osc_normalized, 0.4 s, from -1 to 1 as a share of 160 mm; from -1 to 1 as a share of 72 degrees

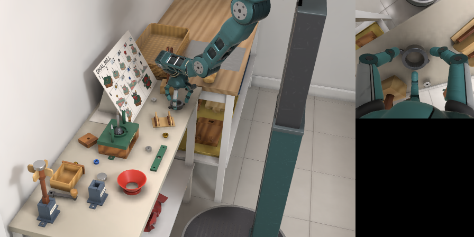R 381 -270 29, 1 1 -100, 83 56 1, 76, tips 0 -46 152, 40 23 152, -40 23 152. Base. Camera -31 1494 1229, 18 -79 -58, -97 -25 4

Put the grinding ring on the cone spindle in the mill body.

[0.002, -0.001, -0.026, 0.000, 0.000, 0.000, 0.06, 0.000, 0.030, 0.000, -0.025, -0.012, 0.000, 0.026, -0.012, 0.000, 0.000, 0.000, 0.000]
